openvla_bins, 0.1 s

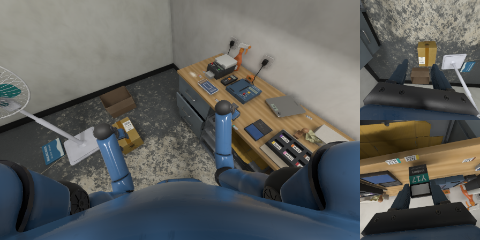R 336 -47 746, 59 5 81, -56 -70 45, 51. L -362 114 741, -12 28 95, -92 33 -21, 59. Base. Camera 690, 0 -54 -84

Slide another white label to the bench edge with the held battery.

134 127 129 128 127 127 120 128 128 128 128 128 128 161 128 128 128
